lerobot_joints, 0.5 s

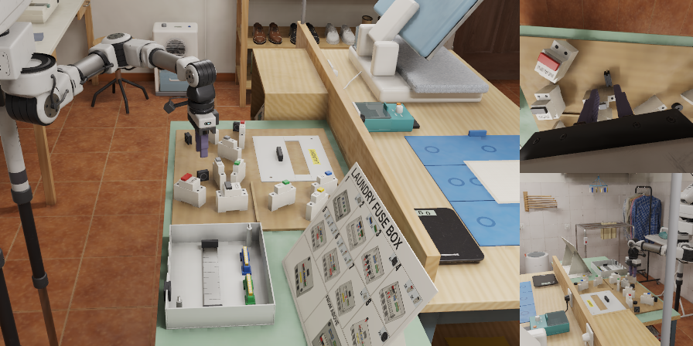R joints -66 94 83 120 83 94 109, 657 40 109, 0 0 -100, -28 96 0, 27. Torso joints 651. Base. Camera 641 -1419 881, 11 86 -50, 99 -10 4
{"j1.pos": -65.6, "j2.pos": 94.0, "j3.pos": 82.9, "j4.pos": 119.6, "j5.pos": 83.1, "j6.pos": 94.0, "j7.pos": 109.1, "grip.pos": 25, "t1.pos": 651.4, "forward.pos": 0.0, "left.pos": 0.0, "turn_left.pos": 0.0}

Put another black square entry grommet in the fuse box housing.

{"j1.pos": -66.5, "j2.pos": 91.9, "j3.pos": 86.7, "j4.pos": 120.2, "j5.pos": 87.2, "j6.pos": 91.7, "j7.pos": 110.2, "grip.pos": 25, "t1.pos": 651.5, "forward.pos": 0.1, "left.pos": -0.1, "turn_left.pos": 0.0}
